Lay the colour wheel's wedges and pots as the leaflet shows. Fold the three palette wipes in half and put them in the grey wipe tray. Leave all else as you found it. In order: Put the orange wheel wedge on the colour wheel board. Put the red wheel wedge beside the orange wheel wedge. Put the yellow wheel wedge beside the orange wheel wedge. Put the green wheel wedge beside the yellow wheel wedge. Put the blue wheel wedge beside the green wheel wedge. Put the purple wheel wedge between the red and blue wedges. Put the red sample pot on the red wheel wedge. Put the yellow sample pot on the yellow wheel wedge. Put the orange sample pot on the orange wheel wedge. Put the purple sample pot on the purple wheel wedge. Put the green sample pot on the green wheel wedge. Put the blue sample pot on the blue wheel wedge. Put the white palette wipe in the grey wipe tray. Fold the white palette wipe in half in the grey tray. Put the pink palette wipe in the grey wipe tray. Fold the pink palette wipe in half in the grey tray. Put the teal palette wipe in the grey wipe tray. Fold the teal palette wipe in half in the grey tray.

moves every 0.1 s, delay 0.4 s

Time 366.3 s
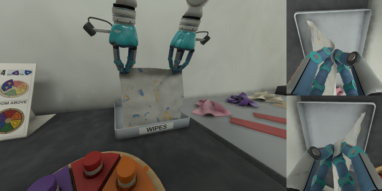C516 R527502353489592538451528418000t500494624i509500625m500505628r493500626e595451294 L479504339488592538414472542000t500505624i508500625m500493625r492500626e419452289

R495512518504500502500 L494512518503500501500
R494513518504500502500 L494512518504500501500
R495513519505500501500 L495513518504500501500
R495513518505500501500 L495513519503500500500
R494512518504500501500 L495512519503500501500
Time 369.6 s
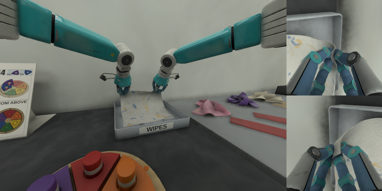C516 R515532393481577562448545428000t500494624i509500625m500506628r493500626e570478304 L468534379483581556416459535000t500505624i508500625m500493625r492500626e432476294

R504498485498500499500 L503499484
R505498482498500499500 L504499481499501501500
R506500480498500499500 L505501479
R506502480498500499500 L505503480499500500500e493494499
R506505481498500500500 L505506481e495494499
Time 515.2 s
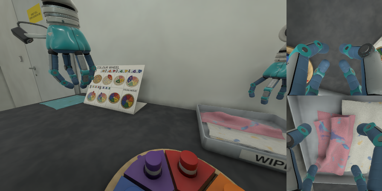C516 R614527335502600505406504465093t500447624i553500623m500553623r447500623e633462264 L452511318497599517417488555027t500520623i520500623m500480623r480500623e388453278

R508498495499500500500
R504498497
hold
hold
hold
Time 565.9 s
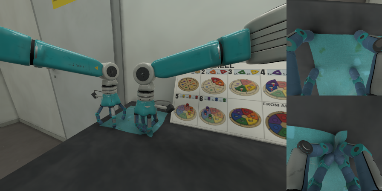C516 R498558333500600502405500469004t500488620i507500619m500505620r494500619e562486304 L460559349500600501457499590083t500548624i548500623m500452623r452500623e418487293

L501498495
hold
L501499497
L501499497
L500499497
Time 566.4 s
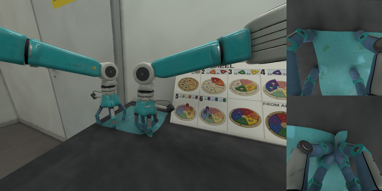C516 R498558333500600502405500468004t500488620i506500619m500505619r494500619e562486304 L461559348501600503457498590082t500548623i548500623m500452623r452500623e415486292

hold
L500500499
L500501499
L500501499
hold
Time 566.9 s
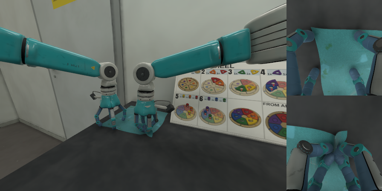C516 R498558333500600502405500468004t500488620i506500619m500505619r494500619e562486304 L461559346501600503457498590082t500548623i548500623m500452623r452500623e414486292

hold
L501500500
hold
L500501499
hold
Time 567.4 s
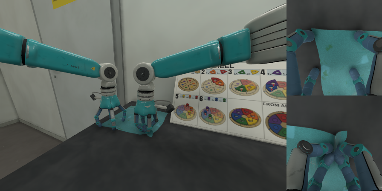C516 R498558333500600502405500468004t500488620i506500619m500505620r494500619e562486304 L461559346501600503457498590082t500548623i548500623m500452623r452500623e414486292

Li499500500
hold
L500502499
hold
hold
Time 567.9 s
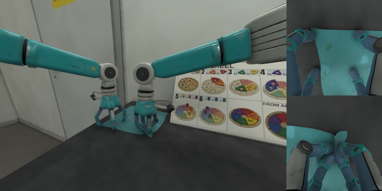C516 R498558333500600502405500468004t500488620i506500619m500505619r494500619e562486304 L461559346501600502457498590082t500548623i548500623m500452623r452500623e414486292

Li498500500
hold
hold
L500501499500500500500
hold
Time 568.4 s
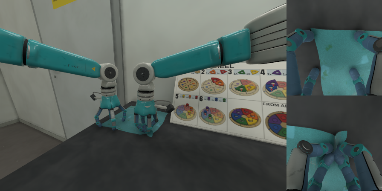C516 R498558333500600502405500468004t500488620i506500619m500505619r494500619e562486304 L461560346501600502457498590082t500548623i548500623m500452623r452500623e415486292

L500502499500500500500
hold
L500502500500500500500t500498500i496500500m500503500r504500500
L500501501t500492499i487500499m500512499r512500499
L500501502t500487499i480500498m500520498r519500498
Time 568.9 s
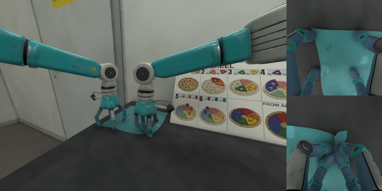C516 R498558333500600502405500468004t500488620i506500619m500505619r494500619e562486304 L461560346501600502457499590082t500548623i548500623m500452623r452500623e415487292

L500501503t500479496i471500494m500529493r528500494
L500501502t500479495i475500493m500527492r525500493
L500501501t500483497i484500496m500517496r516500496
L500500502t500493499i494500499m500506499r506500499
L500499502t500503502i507500504m500493504r493500504
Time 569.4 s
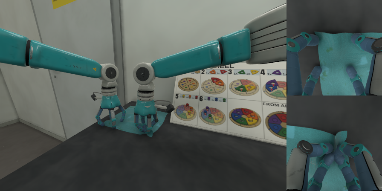C516 R498558333500600502405500468004t500488620i506500619m500505619r494500619e562486304 L461560347501600501457499590064t500541623i536500622m500463622r465500622e416487292

L500499502t500509503i514500505m500485505r486500505
L500500502t500511504i516500505m500484505r484500505
L499500503t500508504i511500504m500490504r491500503
L499502503t500506503i509500503m500492503r494500502
L499503503t500501501i501500501m500500501r502500500
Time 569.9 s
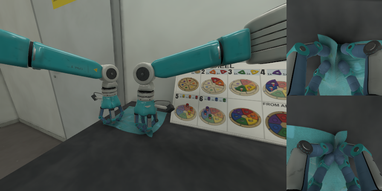C516 R498558333500600502405500468004t500488620i506500619m500505620r494500619e562486304 L461560348501600501457499590029t500523619i520500619m500481619r480500619e417487293

L499503503t500493498i489500497m500511497r513500496
L499502503t500486495i480500493m500521493r522500492
L499502504t500485494i477500491m500524490r523500490
Lt500487495i483500493m500519492r517500493
Lt500494498i492500498m500508497r507500498
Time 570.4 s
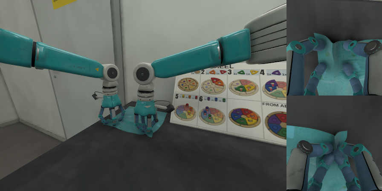C516 R498558333500600502405500468004t500488620i506500619m500505620r494500619e562486304 L461560350501600501457499590043t500528622i528500622m500472622r471500622e419488293

Lt500500502i501500502m500501502r500500502
Lt500503503i504500504m500498503r497500503
Lt500503503i506500504m500496503r496500504
Lt500504503i506500504m500496503r495500504
Li505500503m500496503
Lt500504503m500496503r497500502
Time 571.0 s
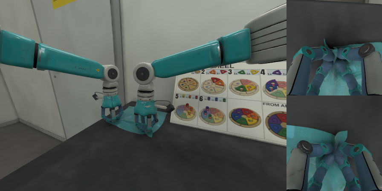C516 R498558333500600502405500468004t500488620i506500619m500505620r494500619e562486304 L461561351501600501457499590010t500513618i508500616m500490617r490500617e420488293

L500499499t500500501i499500500m500501500r501500500
L500500500t500494498i491500496m500509496r510500496
L499500500t500488494i483500490m500517490r518500489
Lt500488494i483500490m500517490r517500489
Li486500492r515500491
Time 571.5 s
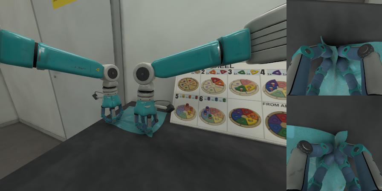C516 R498558333500600502405500468004t500488620i506500619m500505620r494500619e562486304 L461560351501600502457499590015t500515620i513500620m500487620r486500621e419488293

hold
Lt500491495
L500498499r515500491
Lm500515491
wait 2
Lt500490495
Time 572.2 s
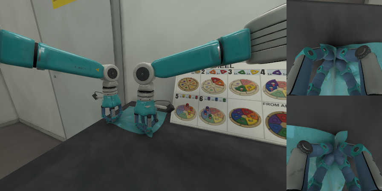C516 R498558333500600502405500468004t500488620i506500619m500505620r494500619e562486304 L460560351501600501457499590006t500511619i508500618m500491619r491500619e420488293

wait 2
L500498499r516500491
Li485500491m500516491
Lt500490494r516500490
Lm500516490
Lt500489494
Lr517500489
hold
L500498500
R500497500 L500496500
R501494500 L501494499i484500490
R501492500500499500500 L500491499500501500500
R501490499 L500489499
R501486500500499500500t500510495 L500486499500501500500m500517489
R501484500500499500500 L500484499
R500483500500498500500 L499483499500501501500
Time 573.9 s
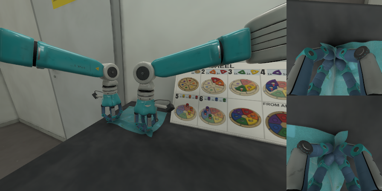C516 R498557333500600502405500468004t500488620i506500619m500505620r494500619e563486304 L461559351501600501457499590006t500511620i508500619m500491620r491500620e419487293

R501483500i484500490m500483489r516500490 L499483499499502501500
R502483501499499500500 L500483499
R501484501499498500500 L500483499500501500500
R501484501t500511494 L500483499500501500500
R501483500500499500500m500482488 L499483499
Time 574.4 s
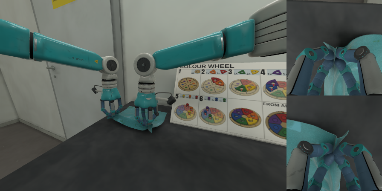C516 R498550333500600501406500466004t500488620i506500619m500506620r494500619e564481304 L460551351500600501459499591006t500510620i508500619m500491620r491500620e418482293

R501484500500499500500r517500489 L500483499500501500500
R501486500500499500500i483500489 L500484499
R501489500500499500500 L500488499500501500500
R501492500 L500492499
hold
